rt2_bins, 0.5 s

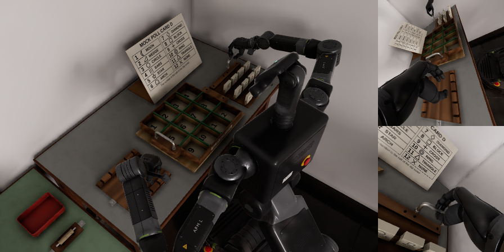R 599 -444 108, 29 6 -96, 94 20 29, 7, tips 15 36 124, 25 57 125, 6 58 125, -10 41 57, -22 41 52. L 256 346 165, 0 0 -100, -54 84 0, 30, tips 15 -25 124, 24 -70 125, 7 -69 125, -10 -41 66, -22 -39 60. Base. Camera -261 634 1150, 48 -42 -77, -66 -75 1

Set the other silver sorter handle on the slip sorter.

0 112 159 145 130 127 195 255 128 128 128 128 128 128 128 128 128 128 128 128 128 128 128 128 128 128 128 128 128 175 128 128 128 128 128 128 128 128 128 128 128 128 128 128 128 128 128 128
